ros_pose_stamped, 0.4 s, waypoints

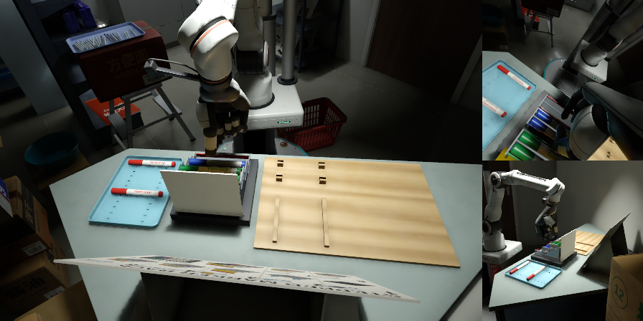R 584 -123 109, 39 -9 -92, -91 14 -39, 5, tips 24 47 155, 25 85 157, 9 63 100, -14 60 87, -30 55 78. Base. Camera 1128 -48 593, -73 -2 -69, 4 100 -7
pose: {position: {x: 0.5835, y: -0.1233, z: 0.1090}, orientation: {x: -0.636, y: 0.745, z: -0.163, w: 0.119}}
gripper: {position: 0.0053}
thumb: {thumb_x: 0.0242, thumb_y: 0.0474, thumb_z: 0.1548}
index: {index_x: 0.0254, index_y: 0.0851, index_z: 0.1566}
middle: {middle_x: 0.0091, middle_y: 0.0628, middle_z: 0.0996}
ring: {ring_x: -0.0140, ring_y: 0.0599, ring_z: 0.0870}
little: {little_x: -0.0301, little_y: 0.0548, little_z: 0.0785}
base: {forward: 0.0000, left: 0.0000, turn_left: 0.000}

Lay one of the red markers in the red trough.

pose: {position: {x: 0.5681, y: -0.1787, z: 0.1311}, orientation: {x: -0.832, y: 0.543, z: -0.095, w: 0.069}}
gripper: {position: 0.0040}
thumb: {thumb_x: 0.0242, thumb_y: 0.0476, thumb_z: 0.1548}
index: {index_x: 0.0248, index_y: 0.0850, index_z: 0.1567}
middle: {middle_x: 0.0091, middle_y: 0.0618, middle_z: 0.1046}
ring: {ring_x: -0.0140, ring_y: 0.0597, ring_z: 0.0913}
little: {little_x: -0.0297, little_y: 0.0556, little_z: 0.0841}
base: {forward: 0.0000, left: -0.0001, turn_left: 0.000}
